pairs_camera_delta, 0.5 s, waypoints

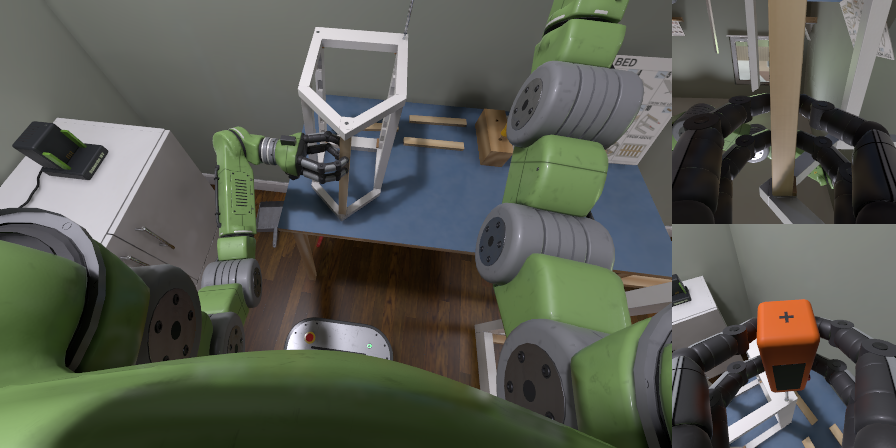R 159 -509 444, -71 -30 64, 61 -72 34, 34, tips 19 -23 144, 18 27 146, -18 28 146, -18 -22 144. L 17 -143 596, 99 13 -6, 14 -89 43, 14, tips 18 15 145, 18 -15 145, -18 -15 145, -18 15 145. Base. Camera 727, 0 -44 -90

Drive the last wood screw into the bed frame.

R: position x=+2 y=+3 z=+20 rotation rx=-1.3 ry=+0.5 rz=+0.5 grip=-15 thumb thumb_x=+0 thumb_y=+37 thumb_z=-20 index index_x=+0 index_y=-54 index_z=-37 middle middle_x=+0 middle_y=-55 middle_z=-36 ring ring_x=+0 ring_y=+49 ring_z=-32 | L: position x=+1 y=-1 z=+1 rotation rx=-0.1 ry=+0.0 rz=+0.1 grip=-14 thumb thumb_x=+1 thumb_y=-34 thumb_z=-21 index index_x=+1 index_y=+50 index_z=-42 middle middle_x=+1 middle_y=+50 middle_z=-44 ring ring_x=+1 ring_y=-48 ring_z=-36 | base forward=+0 left=+0 turn_left=+0.0
